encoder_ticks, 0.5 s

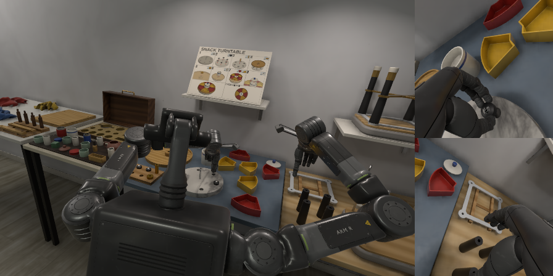R joints 145 69 -91 105 -101 97 -126, 539 -389 194, 0 0 -100, 92 -39 0, 96, tips 15 -12 123, 21 106 124, 4 106 125, -13 107 122, -28 104 102. L joints 126 7 -97 75 70 -79 76, 667 -38 59, 1 1 -100, -100 -8 -1, 19, tips 14 -28 124, 23 -62 125, 6 -62 125, -10 -42 56, -22 -41 51. Torso joints 80. Base. Camera -282 -138 594, 92 14 -37, 18 -98 8
3703,2831,1012,3241,895,3152,616,96,15,-12,123,21,106,124,4,106,125,-13,107,122,-28,104,102,3479,2125,946,2906,2842,1153,2912,19,14,-28,124,23,-62,125,6,-62,125,-10,-42,56,-22,-41,51,80,0,0,2048

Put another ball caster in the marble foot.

3703,2831,1012,3240,895,3152,616,96,15,-12,123,21,106,124,4,106,125,-13,107,122,-28,104,102,3471,2123,942,2907,2835,1158,2918,4,15,-45,119,22,-53,122,6,-55,122,-11,-43,56,-22,-41,51,80,0,0,2048
